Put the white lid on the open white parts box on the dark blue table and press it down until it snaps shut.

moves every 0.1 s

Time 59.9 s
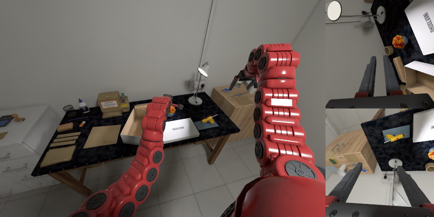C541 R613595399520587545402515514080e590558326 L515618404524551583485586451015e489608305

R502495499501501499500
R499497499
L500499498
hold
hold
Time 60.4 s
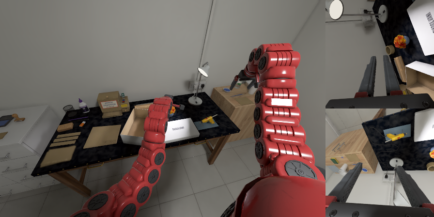C541 R613594399521587545402516515080e590558326 L515618404523550583486587452015e491609304

hold
R499497498 L499498498
R498496497 L498497497
hold
hold
hold
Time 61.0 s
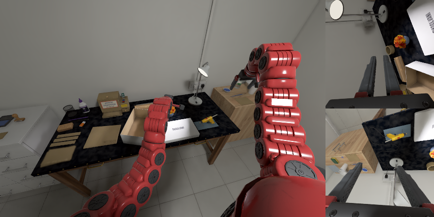C541 R613594399521587545402516515080e590558325 L515617403523550583486587452015e491609304

hold
R499499498 L499499499
R499501498 L499501499
R499506498e500507501 L499505498e498507502
R499511498e500512501 L499511498e499512502
R499516499e500517501 L499516498e499517502
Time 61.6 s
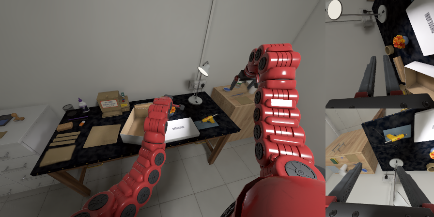C541 R613594399521587545402516515080e590558325 L515618403523550583486587452015e491609304

R499519499e500521501 L499520499e498520502
R499525498e500526501 L500525499e499525502
R499525498e500527501 L499526499e498526502
R500525498e500526501 L500525498e499526502
R500527499e500527501 L499526498e499527501
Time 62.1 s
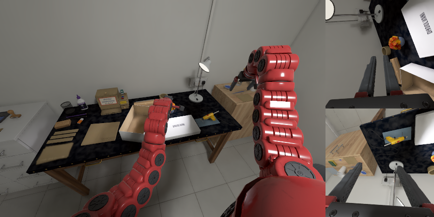C541 R613595399521587545402516515080e590559326 L515619403523550583486587452015e491609304

R499525499e500525501 L499524498e499526502
R499524499e500525501 L499524499e498525503
R499523498e500525501 L500524499e499525502
R499522498e500523501 L499522498e499523502
R499520498e500521501 L500519498e499521502
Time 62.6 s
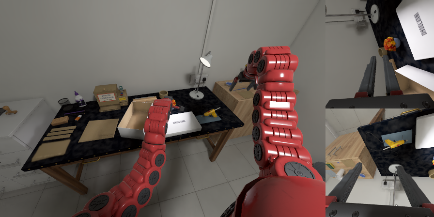C541 R613596399521587545402516515080e590560326 L515620403523550583486587452015e491610303

R499521498e500522501 L499521498e498522502
R499522499e500523501 L499522499e498524503
R499523499e500524501 L499524499e498525503
R499523499e500524501 L499523499e499525503
R499521499e500522501 L499521498e499523502
